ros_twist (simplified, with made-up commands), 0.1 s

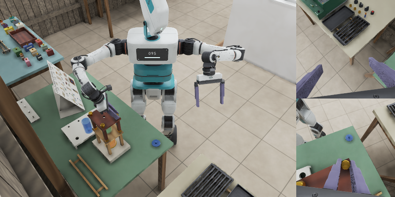R 530 -201 1064, -10 42 -90, 97 23 0, 23. L 490 331 1130, 49 9 -87, 17 -98 0, 128. Base. Camera 1415 47 2112, -70 -5 -72, -4 100 -3

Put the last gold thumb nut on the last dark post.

right_twist: {linear: {x: 0.000, y: 0.000, z: 0.000}, angular: {x: 0.00, y: 0.00, z: 0.00}}
right_gripper: {position: 0.036}
left_twist: {linear: {x: 0.000, y: 0.000, z: 0.000}, angular: {x: 0.00, y: 0.00, z: 0.00}}
left_gripper: {position: 0.128}
cmd_vel: {linear: {x: 0.000, y: 0.000}, angular: {z: 0.00}}
